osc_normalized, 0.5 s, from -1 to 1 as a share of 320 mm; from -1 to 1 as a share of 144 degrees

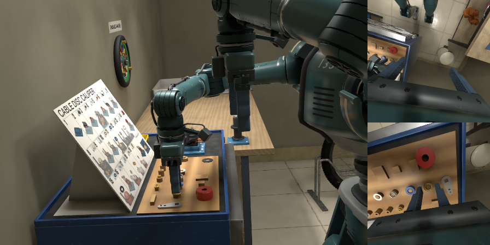R 464 -33 42, 0 0 -100, 8 100 0, 32. L 326 183 263, 0 0 -100, 0 100 0, 110. Base. Camera 419 954 466, 1 -97 -26, -100 1 -8

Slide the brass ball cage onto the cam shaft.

[0.000, -0.004, -0.016, 0.000, 0.000, 0.000, 0.42, 0.000, 0.000, 0.000, 0.000, 0.000, 0.000, -1.00, 0.000, 0.000, 0.000]
